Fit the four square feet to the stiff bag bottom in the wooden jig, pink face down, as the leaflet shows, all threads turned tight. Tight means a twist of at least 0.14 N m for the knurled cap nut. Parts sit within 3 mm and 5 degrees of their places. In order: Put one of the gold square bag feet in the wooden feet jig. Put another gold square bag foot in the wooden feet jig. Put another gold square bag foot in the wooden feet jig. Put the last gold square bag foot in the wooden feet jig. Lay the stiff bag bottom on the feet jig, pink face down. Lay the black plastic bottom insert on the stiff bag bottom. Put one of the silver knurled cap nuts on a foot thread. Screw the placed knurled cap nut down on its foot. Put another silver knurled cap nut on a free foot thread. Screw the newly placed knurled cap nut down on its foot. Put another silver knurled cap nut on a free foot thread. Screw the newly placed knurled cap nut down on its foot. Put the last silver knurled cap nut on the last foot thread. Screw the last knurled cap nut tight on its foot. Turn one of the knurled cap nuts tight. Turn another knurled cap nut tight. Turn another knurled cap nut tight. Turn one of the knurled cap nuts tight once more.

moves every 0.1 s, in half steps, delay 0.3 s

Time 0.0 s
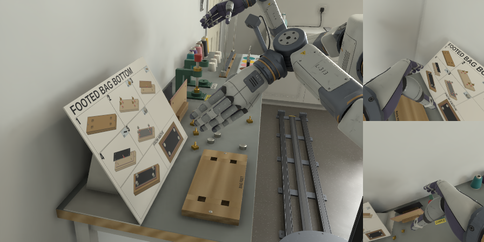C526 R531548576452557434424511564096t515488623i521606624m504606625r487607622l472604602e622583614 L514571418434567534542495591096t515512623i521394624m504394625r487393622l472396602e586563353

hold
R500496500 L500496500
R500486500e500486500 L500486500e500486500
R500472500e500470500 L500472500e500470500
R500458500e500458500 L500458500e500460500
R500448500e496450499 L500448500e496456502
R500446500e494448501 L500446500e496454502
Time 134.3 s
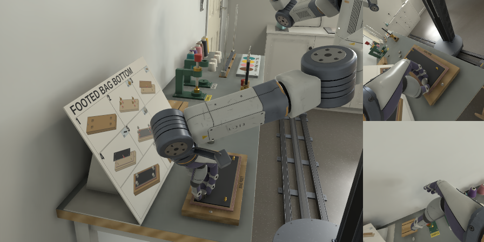C526 R527514598447557438429511570096t515488623i521606624m504606625r487607622l472604602e621547635 L512619403499600501437500422014t515467624i523437625m506437625r490457556l478458551e568547403

Lt499490497
Lm500505498
Lt500494498i500502499m500503499
L500498500500496500500t500499500i500501500m500501500
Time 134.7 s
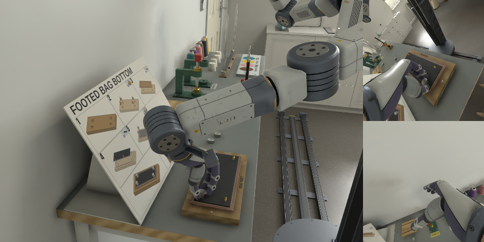C526 R528514598447557438429511570096t515488623i521606624m504606625r487607622l472604602e621547635 L512619403500600501430501428014t514467624i523438625m506438625r490457556l478458551e565547407

L500500500500476500500t500501500i500498500m500498500
L500502500499432502500t500503500i500497500m500496500e559502406
L503502500500396500500m500497500
L505498497502382501500m500499500
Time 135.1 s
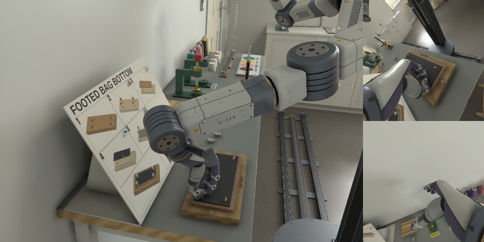C526 R527514598447557437429511570096t515488623i521606624m504606625r487607622l472604602e621547635 L512619403500600500430500428015t514468624i524438625m506438625r490457556l478458551e565546407

L502498497502378501500t500501500r500500501l500500501e617492389
L502498501502378501500t500501500
L502498504502386501500r500501502
L500496503503406502500e565462450
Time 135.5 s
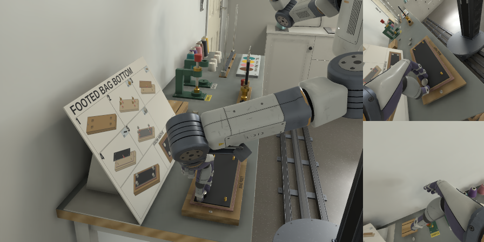C526 R527514598447557437429511570096t515488623i521606624m504606625r487607622l472604602e621547635 L512619403500600499476499403021t514471624i524435625m506434625r490457556l478458551e581547386

L500500500502424501500t500501500m500499500r500502503l500500502
L500502500499432502500i500499500r501502504l501502505
L502502501499436502500r500501506l501501503
L500498503502442501500i500499501l500501502
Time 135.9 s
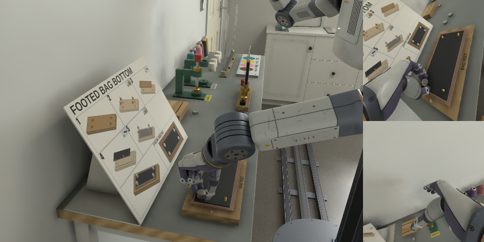C526 R528514598447557437429511570096t515488623i521606624m504606625r487607622l472604602e621547635 L513619403501600499555499416022t514472624i524435625m506435625r490458557l478458552e600542371

L499498502502446501500r500499503l501501503e508482493
L500500500500448500500t501501500r500500502
L499500502500446500500r500500502l501501503
L499502502500440500500
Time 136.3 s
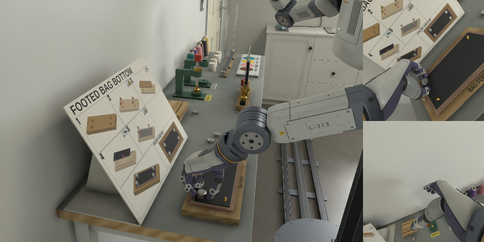C526 R527514598447557437429511570096t515488623i521606624m504606625r487607622l472604602e621547635 L513619403500600499589500455024t514472624i524434625m506434625r490460563l478460556e604537368

L497500500500432500500
L498498499500428500500
L498498499500414500500
L497500500499396502500e450532534
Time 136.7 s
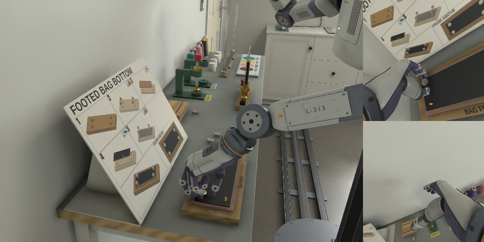C526 R528514598447557437429511570096t515488623i521606624m504606625r487607622l472604602e621547635 L513619403501600500600499493025t515473624i524433626m506434625r490460566l479461559e605537368

Re495506496 L496500502499382502500
L497500500500378500500
L497502500500378500500
L500502500500380497500e429538574
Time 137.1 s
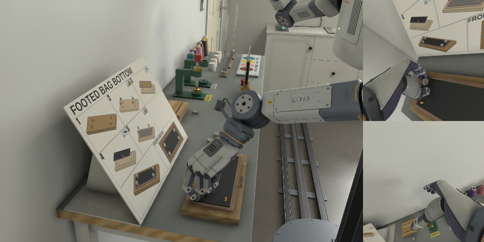C526 R528514598447557438429511570096t515488623i521606624m504606625r487607622l472604602e621547635 L513618403500600500586500552025t515473624i524434626m506434625r490460566l479461559e599542372

L502500501500378497500
L499500502500378497500
L499502502500380497500e442522582
L499502502501382498500
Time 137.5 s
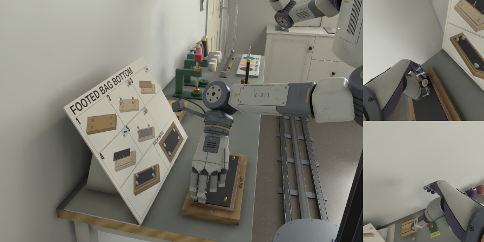C526 R527514598447557438429511570096t515488623i521606624m504606625r487607622l472604602e621547635 L512619403499600500516500599025t515473624i524434626m506434625r490460566l479461559e585550384

L502500501500416500500
L503500502500462500500
L501500498
L500500497500500500500
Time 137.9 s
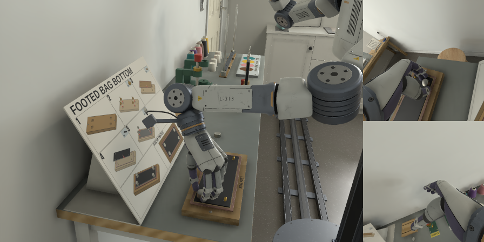C526 R527514598447557438429511570096t515488623i521606624m504606625r487607622l472604602e620547635 L512618403500600500435500576025t515473624i524434626m506434625r490460566l479461559e573555401

hold
L499500502
hold
Lt500499501i500503500m501501501
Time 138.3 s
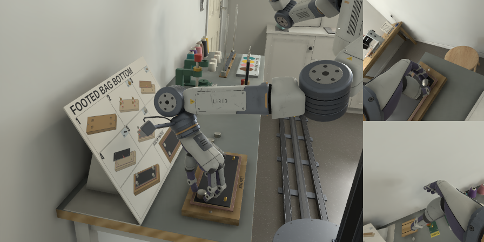C526 R528514598447557438429511570096t515488623i521606624m504606625r487607622l472604602e620547635 L512619403500600500423500563025t515473624i524434626m506434625r490460566l479461559e571556404

L500500500500502500500t500496501i500505500m501504501
L500500500500504500500t500496500i500505500
L500500500500510500500i500502499m500502499
L500500500500518500500t500493498i499504499m499503498r500500499l500500499
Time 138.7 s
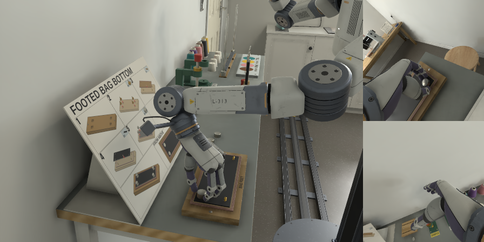C526 R527514598447557437429511570096t515488623i521606624m504606625r487607622l472604602e620547635 L512619403500600500423500564024t515473624i524434626m506434625r490460566l479461559e571556404

L500500500500550500500t500493498r500500497l500500497
L500500500500588500500m500503499l501500497e533486442
L501500498500610500500t500492498i500505499m500504499r500500497
L501498498500616500500t500491498i500506498m500505499r500500497l501499498
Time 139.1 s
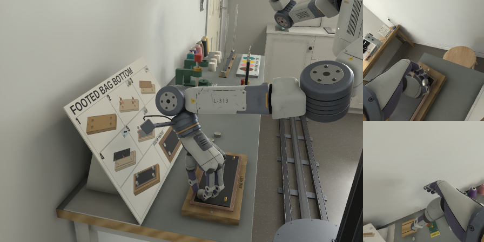C526 R527514598447557437429511570096t515488623i521606624m504606625r487607622l472604602e620547635 L512619403500600500428500569017t515470624i524438625m506437625r490460566l479461559e572556403

L500498500500618500500t500490497l501499498e558466424
L500500500500618500500i499505498r500500497l500500498
L502500501502618501500t500489497r500500497l500500498
L502498501502618501500i499505499m500504498l500500498
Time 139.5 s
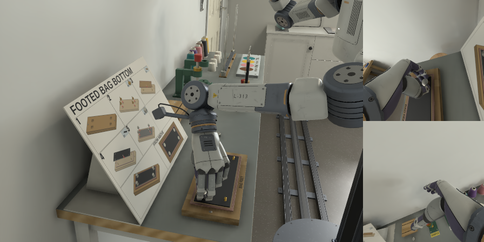C526 R528514598447557437429511570096t515488623i521606624m504606625r487607622l472604602e620548635 L512619403500600500491500600015t515469624i524439625m506438625r490460562l479461556e580553389

L501498498502618501500r500499497l500499498
L501498498502616501500e559454455
L500498500502602501500t500492498l500499499
L500498500502582501500t499493498i499505498m500504498r500499499l500499499
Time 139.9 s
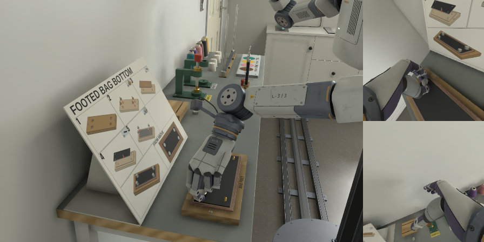C526 R528514598447557437429511570096t515488623i521606624m504606625r487607622l472604602e621547635 L512619403500600500569500572014t515468624i524439625m506439625r490460559l479460553e595545375

L500500500503568500500t499494498m500503499
L498500499501562498500t499495499r500499499e501478496
L498498499500558500500t500494499m500505499r499499499
L498498499502554501500t500492498i499506498m500506498
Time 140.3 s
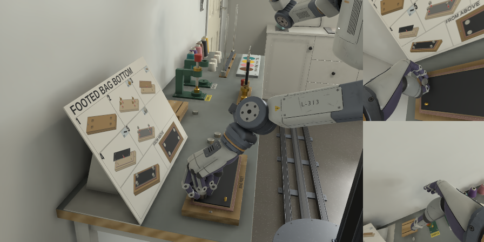C526 R527514598447557437429511570096t515488623i521606624m504606625r487607622l472604602e621547635 L513619403500600499599500513014t516468624i524438626m506438625r490459557l479459552e604537368

L498500499502552501500
L498498499500552500500t500494498i499505499m500504498
L498498499500558500500t498496499i499504499m501502499r500500501l500500501e490528510
L500498500500568500500
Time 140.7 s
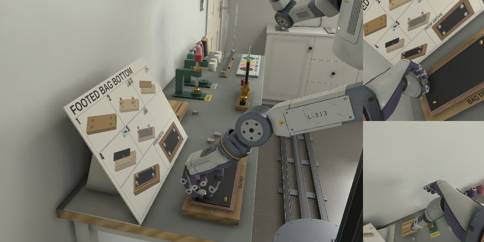C526 R527514598447557437429511570096t515488623i521606624m504606625r487607622l472604602e621547635 L513619403500600500594500465014t515468624i524439625m506438625r490458556l478459551e604534368

L500498500502576501500r500500502l501500502e476548524
L500500500500584500500t498496499i499504499m500502499
L501502498500600500500i499503499r500501502l501501502
L498500499500614500500t498496499
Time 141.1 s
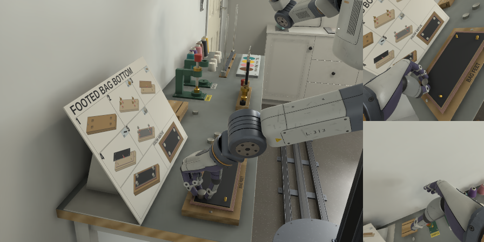C526 R528514598447557437429511570096t515488623i521606624m504606625r487607622l472604602e621547635 L513619403500600500571500430015t516469624i524438625m506438625r490458557l478459552e601539370

L500500500500618500500
L500500500498618499500t498495499i500504499e387498610
L500500500498620499500t498494498i500505498
L498498499498600499500t497492498i500505499m500503499r500499499l500499499
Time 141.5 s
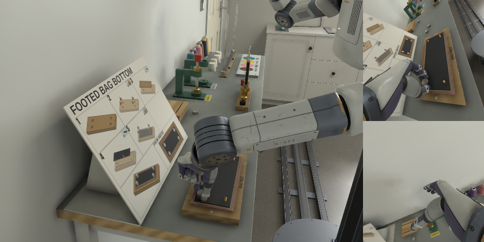C526 R528514598447557438429511570096t515488623i521606624m504606625r487607622l472604602e621547635 L512619403499600500510500400016t515469624i523438625m506438625r490458559l479460554e588547380

L500498500498556499500t497493498r500499498
Lt497492497i499504499m500503499l500499498
Lr500499498
Lt497493498i499503499m500502500
